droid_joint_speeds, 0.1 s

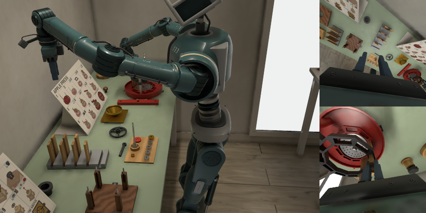R joints 85 61 -117 54 -92 67 -76, 458 -625 141, -9 -30 -95, 96 -29 0, 9. L joints 115 28 -95 59 -75 107 52, 559 221 496, 1 0 -100, 34 -94 0, 34. Torso joints 494. Base. Camera 28 1239 973, 12 -85 -51, -99 -12 -4

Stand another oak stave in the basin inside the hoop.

[0.01, -0.01, -0.02, 0.01, -0.04, 0.02, 0.04, 0.69, 0.00, 0.00, 0.00, 0.00, 0.00, 0.00, 0.00, 0.69, -0.001, 0.000, 0.000, 0.00]
